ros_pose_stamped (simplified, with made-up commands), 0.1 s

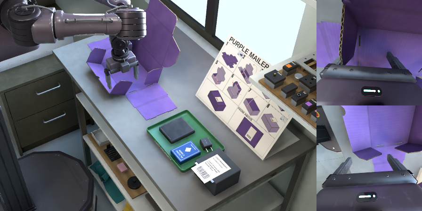R 421 -124 97, 2 0 -100, 100 -7 2, 108. L 530 88 15, -5 0 -100, -2 -100 0, 109. Base. Camera -206 -1352 1282, 39 60 -69, 84 -54 1
right_pose: {position: {x: 0.4207, y: -0.1245, z: 0.0969}, orientation: {x: 0.732, y: 0.681, z: 0.008, w: 0.009}}
right_gripper: {position: 0.1084}
left_pose: {position: {x: 0.5302, y: 0.0878, z: 0.0152}, orientation: {x: -1.000, y: 0.011, z: 0.024, w: 0.001}}
left_gripper: {position: 0.1094}
base: {forward: 0.0000, left: 0.0000, turn_left: 0.000}

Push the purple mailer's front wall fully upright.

right_pose: {position: {x: 0.4226, y: -0.1244, z: 0.0863}, orientation: {x: 0.713, y: 0.701, z: 0.000, w: 0.000}}
left_pose: {position: {x: 0.5302, y: 0.0902, z: 0.0024}, orientation: {x: -1.000, y: 0.006, z: 0.026, w: 0.008}}
left_gripper: {position: 0.1093}
base: {forward: -0.0001, left: 0.0000, turn_left: 0.000}
